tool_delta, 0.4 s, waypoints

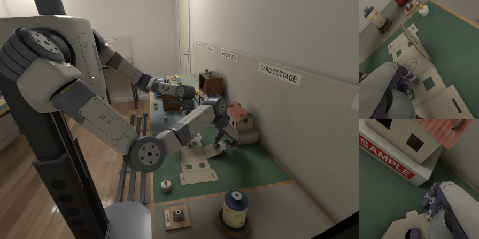R 169 489 634, -24 97 -2, 96 24 12, 26, tips 16 18 106, 16 75 107, 6 43 74, -10 40 66, -21 39 60. L 15 485 718, 0 100 6, -13 -6 99, 50, tips 15 -2 125, 15 -91 125, 6 -44 74, -10 -40 66, -22 -39 60. Base. Camera 504, -2 47 88, 100 5 0

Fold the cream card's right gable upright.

R499456482496501501500t500500500i500499500m500500500r500500500l500500499 L500504512495501500497t500500500i501506501m500500500r500500500l500500500
